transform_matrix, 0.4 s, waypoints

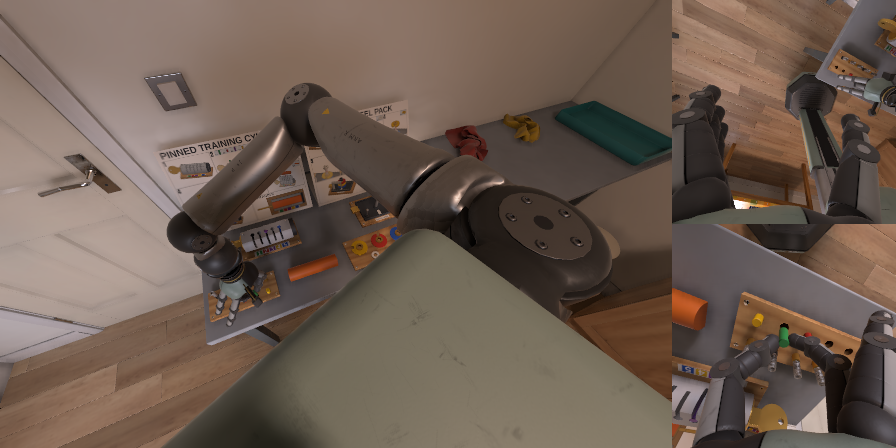R 414 -1 54, 0 0 -100, -13 99 0, 7, tips 0 -13 144, 23 92 138, 0 11 146, -23 95 136. L 454 322 430, 0 0 -100, 0 -100 0, 126, tips 0 76 145, 23 -74 147, 0 -74 147, -23 -74 147. Base. Head -41 56. Camera 109 -45 691, 42 -37 -83, -66 -75 0
right matrix: -0.991 -0.131 -0.004 0.414 -0.131 0.991 -0.005 -0.001 0.004 -0.004 -1.000 0.054; gripper: 0.007; thumb: 0.000 -0.013 0.144; index: 0.023 0.092 0.138; middle: 0.000 0.011 0.146; ring: -0.023 0.095 0.136
left matrix: 1.000 0.000 -0.003 0.454 0.000 -1.000 0.000 0.322 -0.003 0.000 -1.000 0.430; gripper: 0.126; thumb: 0.000 0.076 0.145; index: 0.023 -0.074 0.147; middle: 0.000 -0.074 0.147; ring: -0.023 -0.074 0.147
base: 0.000 0.000 0.000
head: -0.722 0.972

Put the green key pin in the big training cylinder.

right matrix: -0.986 -0.166 -0.001 0.441 -0.166 0.986 -0.005 -0.018 0.002 -0.005 -1.000 0.117; gripper: 0.000; thumb: 0.000 -0.004 0.141; index: 0.023 0.086 0.141; middle: 0.000 -0.002 0.140; ring: -0.023 0.086 0.142
left matrix: 1.000 0.000 -0.001 0.454 0.000 -1.000 0.001 0.322 -0.001 -0.001 -1.000 0.430
